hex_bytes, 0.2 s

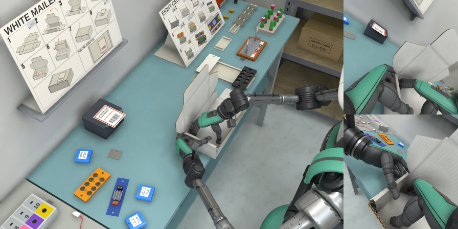R 121 1188 917, 0 99 -15, -98 2 17, 74, tips 15 1 124, 18 88 125, 4 92 126, -13 92 122, -27 94 108. L 78 1146 911, 52 26 82, 85 -14 -50, 69, tips 15 9 124, 15 -107 123, 6 -43 74, -10 -40 66, -22 -39 59. Base. Camera 2062, -1 75 66, 100 1 0

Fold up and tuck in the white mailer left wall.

86782F7E08008008003568008008008008008008008008008008008008008008008047F38118008008004CE80880C7ED800800800800800800800800800800800800800800800
